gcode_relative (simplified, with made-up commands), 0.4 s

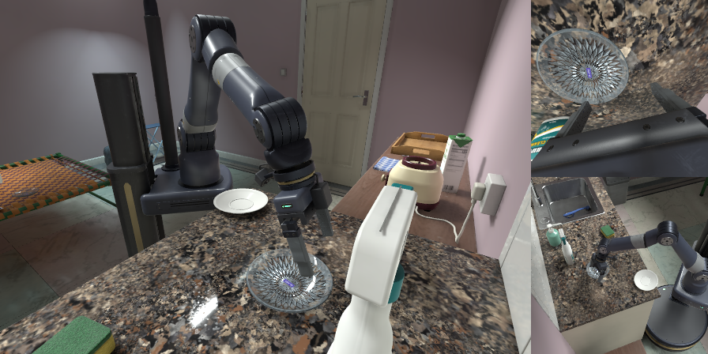R 288 -573 64, 28 -21 -94, 62 78 1, 110. Camera 127 -930 351, 17 91 -38, 98 -19 0

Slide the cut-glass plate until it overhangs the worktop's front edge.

G91 G1 X7.7 Y-58.6 Z-12.7 A0.3 B0.0 C-1.5 S110.0
